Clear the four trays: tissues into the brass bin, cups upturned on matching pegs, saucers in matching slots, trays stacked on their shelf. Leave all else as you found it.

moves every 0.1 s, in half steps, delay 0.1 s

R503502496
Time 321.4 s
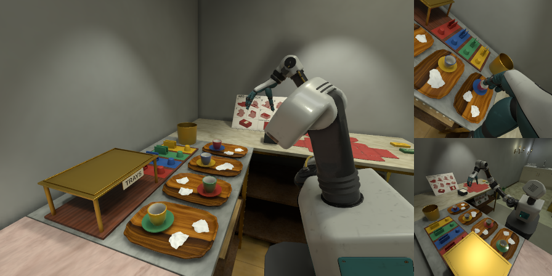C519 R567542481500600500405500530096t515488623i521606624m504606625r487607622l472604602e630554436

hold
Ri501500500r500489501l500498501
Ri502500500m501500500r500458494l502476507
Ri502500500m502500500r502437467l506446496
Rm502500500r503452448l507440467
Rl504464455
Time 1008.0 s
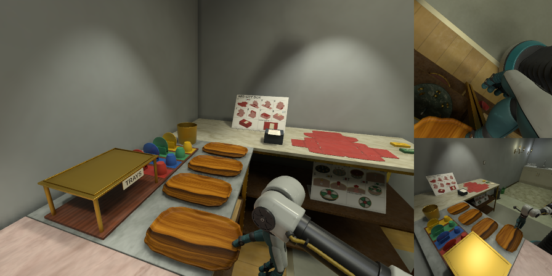C519 R533618344437575522570567476085t515496624i521596626m504596625r488597621l472596607e592574274

R495498505509500523500i500496500m500495500r500494500l500495502
R491496505512500533500i500496500m500495500r500494500l500495501
R489498505513500539500i500496500m500495500r500494500l500496500
R487498506513500543500i500496500m500495500r500494500l500496500
R485498508515500542500i500496500m500495500r500495500l500496500
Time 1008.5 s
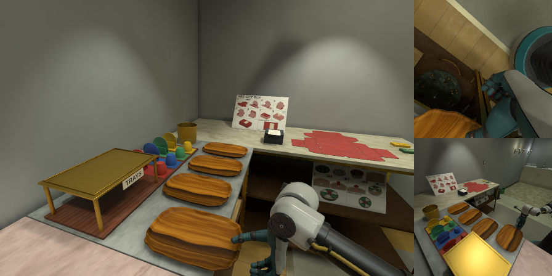C519 R530617345423558527555582481077t515497624i521590626m504588625r488587621l473586609e601576272

R485498508515500542500i500496500m500495500r500495500l500495500
R483498506515500542500i500496500m500495500r500495500l500496500
R485498506515500540500i500496500m500495500r500495500l500496500
R487500506513498537500i500496500m500495500r500495500l500496500
R489500505510498531500i500495500m500495500r500495500l500496500
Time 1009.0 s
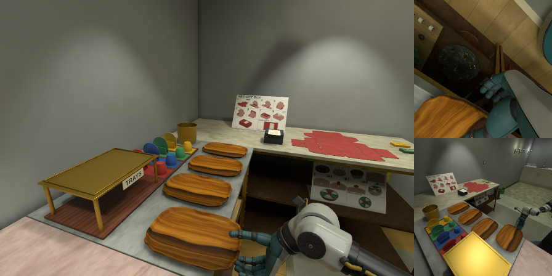C519 R524615347408523532522597493069t515497624i521583626m504580625r488579621l473580609e613578268

R493500505507500523500i500495500m500495500r500495500l500496500
R497500504506500515500i500495500m500495500r500495500l500496500
R500502502503500508500i500495500m500495500r500495500l500496500
Ri500494500m500495500r500495500l500495500
Ri500494500m500495500r500496500l500495500
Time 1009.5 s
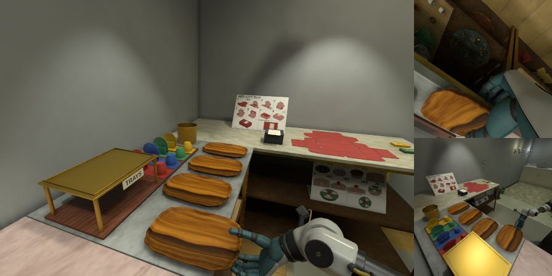C519 R522614348406504533504600499062t515497624i521576626m504572625r488571621l473573609e615578267

Ri500494500m500495500r500496500l500495500
Ri500494500m500495500r500496500l500495500
Ri500494500m500495500r500496500l500495500
Ri500494500m500495500r500496500l500495500
Ri500494500m500495500r500496500l500494500
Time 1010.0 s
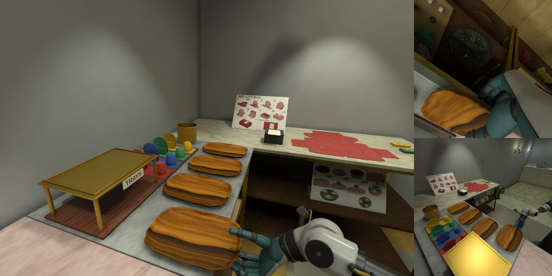C519 R522614348406504533504600499053t515497624i521566626m504564625r488564621l472565609e615578267

Ri500494500m500495500r500496500l500494500
Ri500494500m500495500r500496500l500494500
Ri500493500m500495500r500495500l500494500
Ri500493499m500495500r500495500
Rt500503500i500497499m500499499r500493500l501497500
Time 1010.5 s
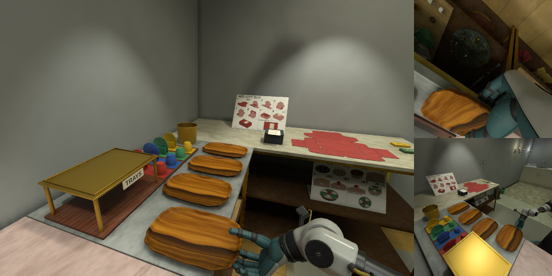C519 R522614348406504533504600499044t515497624i521557626m504557626r488558621l472555610e615578267

R502502500t501511501i500495497m500499498
Rt501523501i499491496m500497498
Rt502533498i499486494m500493497r501496498
Rt501528496i499487494m500494497r501496498
Rt502528490i499487495m501487497l500496500
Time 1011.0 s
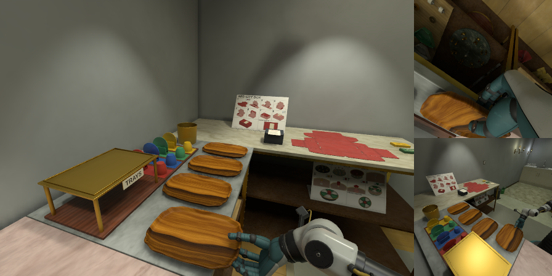C519 R522614348406504533504600499013t516520625i521546622m504551623r488550621l473552610e615578267

Rt501520492i497484493
Ri497481491
Rt502519494i498480490
Rt502521493i497482490
Rm501493496
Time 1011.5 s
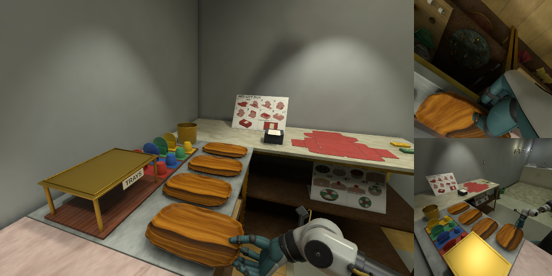C519 R522614348406504533504600499001t516528622i521544623m504544624r489547620l473549610e615578267

R502498502
hold
hold
hold
R504496500
